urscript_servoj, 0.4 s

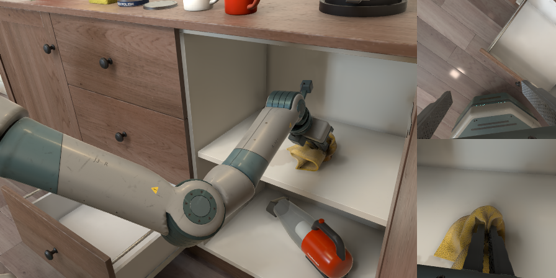R joints -20 55 53 77 42 -61 12, 363 -981 377, 45 -55 -71, -78 -62 -2, 8. L joints 91 16 -82 106 93 -97 91, 522 -11 509, 0 0 -100, 0 -100 0, 128. Torso joints 298. Camera -490 -606 912, 87 -7 -49, -11 -99 -6
servoj([-0.3436, 0.9549, 0.9170, 1.3423, 0.7357, -1.0661, 0.2064]) # right
rq_move(239) # right
servoj([1.5943, 0.2706, -1.4359, 1.8462, 1.6310, -1.7011, 1.5812]) # left
rq_move(0) # left
set_torso([0.298])

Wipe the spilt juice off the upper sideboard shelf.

servoj([-0.3542, 0.9795, 0.9688, 1.1959, 0.7287, -1.0200, 0.1599]) # right
rq_move(247) # right
servoj([1.5940, 0.2694, -1.4367, 1.8472, 1.6309, -1.7014, 1.5836]) # left
